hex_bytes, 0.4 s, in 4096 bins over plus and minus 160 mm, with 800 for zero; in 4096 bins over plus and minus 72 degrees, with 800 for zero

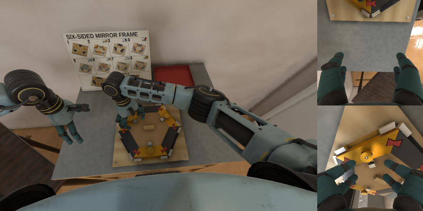R -114 534 244, 16 97 -19, 75 0 66, 57, tips 18 -37 121, 19 36 122, -19 36 122, -19 -36 122. L -312 448 192, 0 100 0, 10 0 -99, 112, tips 19 66 131, 19 -67 131, -19 -66 131, -19 67 131. Base. Head -5 58. Camera 588, 0 85 53, 100 0 0

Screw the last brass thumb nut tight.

512B1A7BB8098567FC00080173D81E8008AD8068008B18068007528048047FF7FF800800800000800800800800800800800800800800800800800800800800800
